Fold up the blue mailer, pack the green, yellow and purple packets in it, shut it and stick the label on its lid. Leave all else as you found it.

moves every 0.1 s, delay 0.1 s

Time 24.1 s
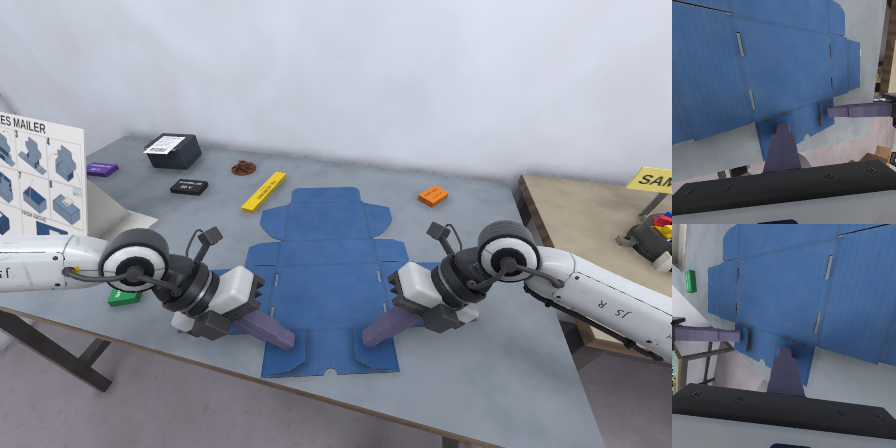C542 R513617311443582499582557502000e614572270 L480617310557582502582442503000e379534278 E500542

R503491500 L496491500
R508481500500500499500 L491480499500500501500
R517476501501500493500 L483476499500500507500
R526478502500500486500 L475478500500500514500
R537484506500499480500 L463484504499500520500e502474499
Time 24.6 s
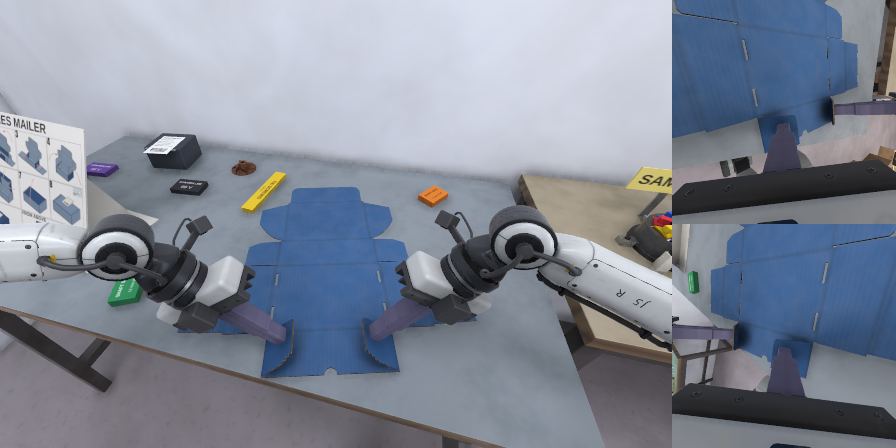C542 R519609311449586499586551503000e615565273 L475609310551586502586449503000e377528274 E500542

R544491513501499477500 L454491510499500523500e508474504
R539497531501500480500 L459497528499500520500
R530502547500500485500 L468502545499500516500
R521506555500500488500 L475506554499500512500
R516507558501500490500 L478507556500500510500
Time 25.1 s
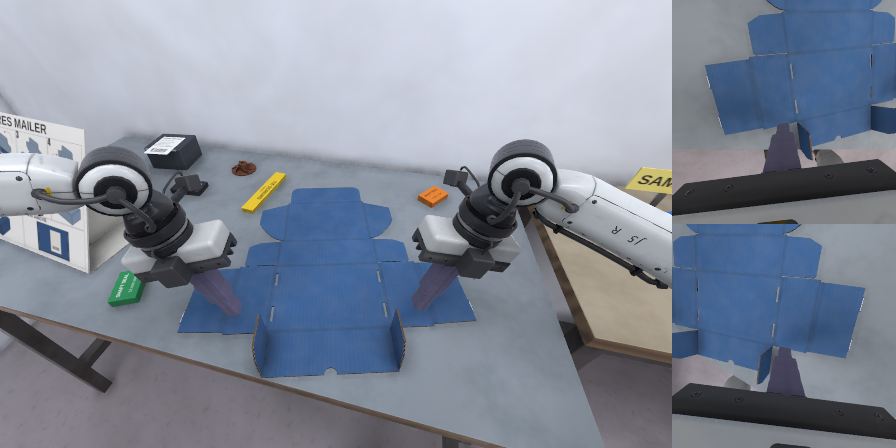C542 R538606327481598499598519503000e608557285 L455606324519598500598481503000e385520282 E500542

R515507559501500491500 L480507556500500509500e530501527
R515507558501500492500 L481507557501500508500e533502527
R514508556502500492500 L482508555501500508500
R512510551502500492500 L484510550501500508500
R507516535502500495500 L491515534501500506500
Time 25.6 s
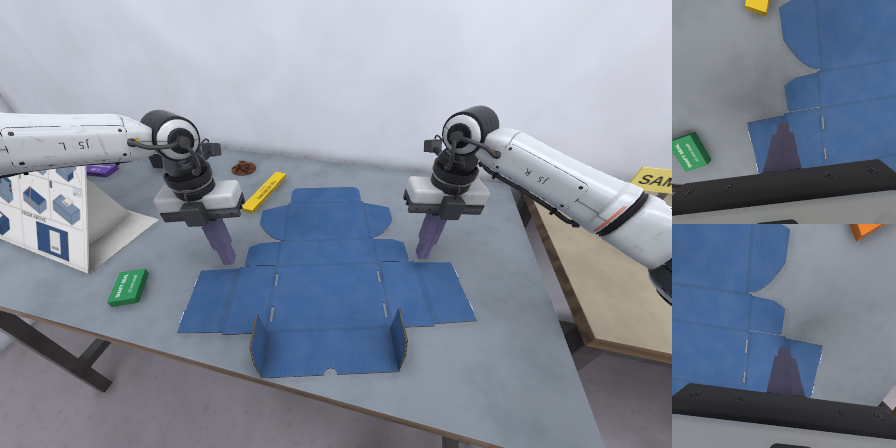C542 R547610358496600499600504503000e588551298 L444610355504600499600496503000e404524296 E500542

R501521517502500497500 L497520517
R498521507 L501521507
R496517502 L503518502
R493512500 L507512501
R491506500 L510506500
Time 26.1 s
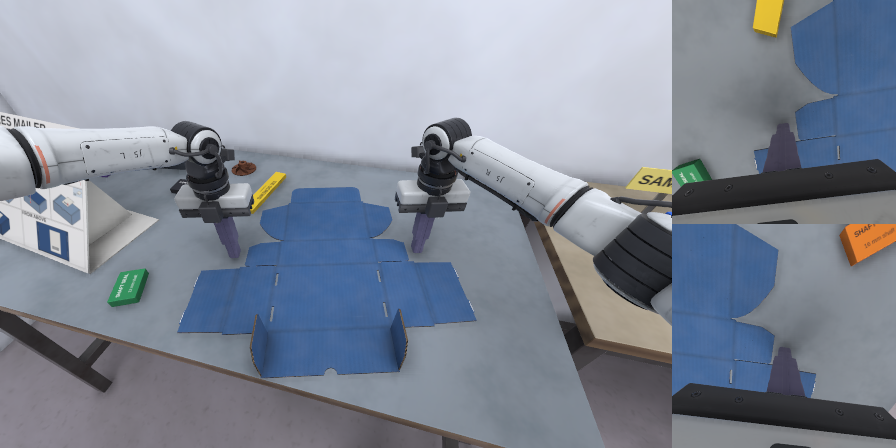C542 R547620365500600500600500503000e583554299 L444620362500600500600500503000e409530299 E500542

R493502500 L507502500
R497501500
hold
hold
R498501501 L501500500
L502500500500499500500
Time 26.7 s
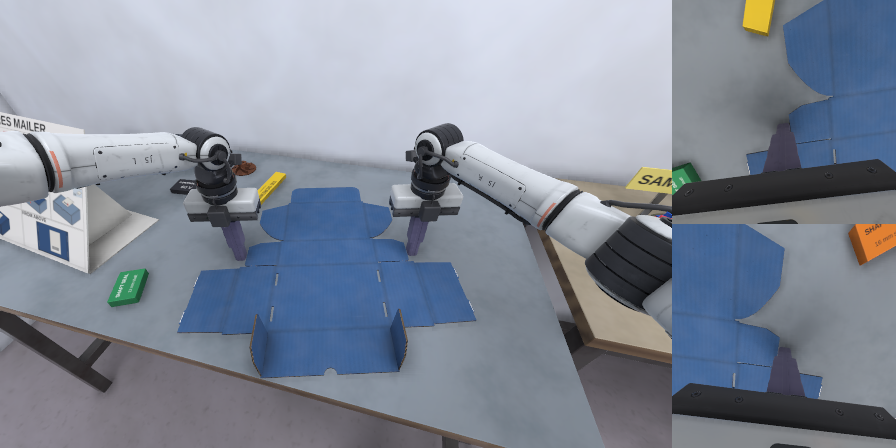C542 R545621365501600500600499503000e581554300 L446621362500600500600500503000e410530300 E500542

R496500501 L504499501
R495498500 L505497501
R495495500 L505494500
R495491500 L505491500
R494488500500499503500 L506488500500501498500
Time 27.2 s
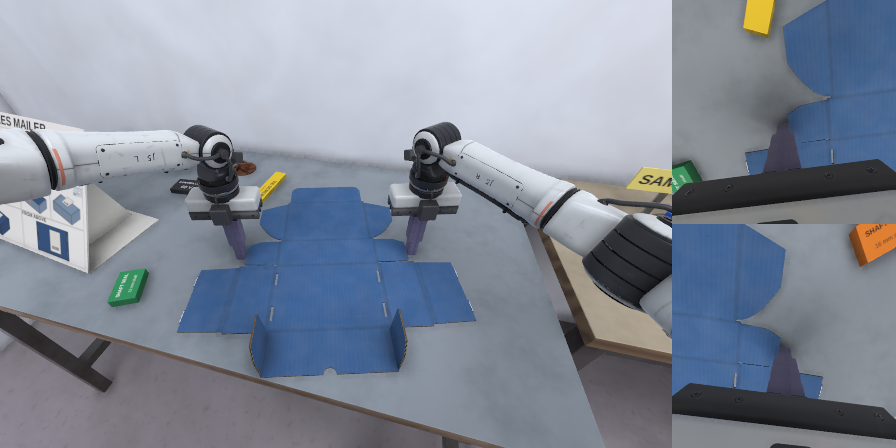C542 R544619365502600500600498503000e581553300 L447619362499600500600501504000e411529300 E500542

R492486500500499504500 L507486500500501496500
R491485500500500506500 L510485500500500493500
R487484499499500510500 L514485500500500490500
R476485499499500516500 L524486500501500484500
R465488498499500522500 L535489501501500479500
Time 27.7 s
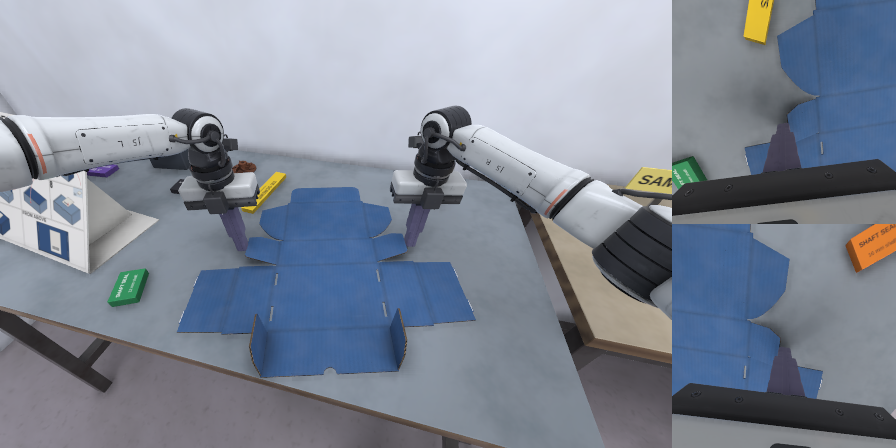C541 R541611365491600500600509503000e583551300 L450611362509600500599491504000e406527298 E500542

R454494498499499525500 L546495501501501476500e491514497
R457499500499500523500 L542500503501500477500e493517498
R460501499499500522500 L539501502501500478500e495519498
R465508498499500519500 L535507501501500481500
R473517499500500513500 L527516502501500487500
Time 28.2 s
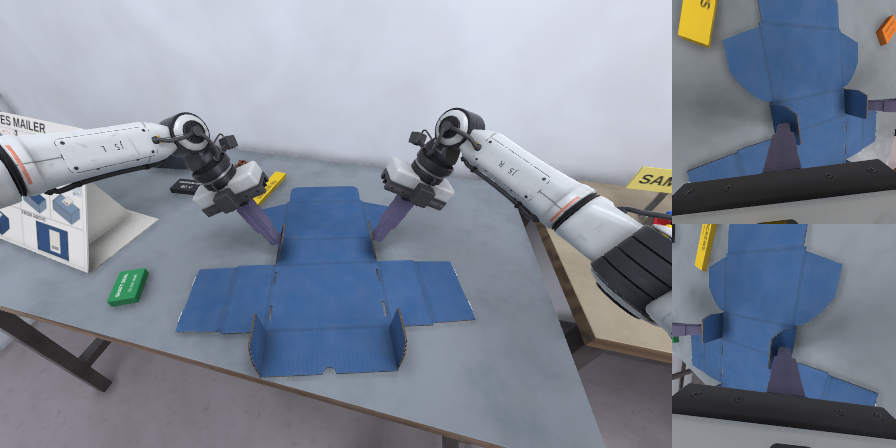C541 R519609365451587498587549503000e583560298 L472609363549587502587451503000e404537297 E500542

R481521499500500507500 L519521501500500493500
R490517499 L511517500500500497500
R497511500 L504511500
hold
R501500500 L499501500500500500500
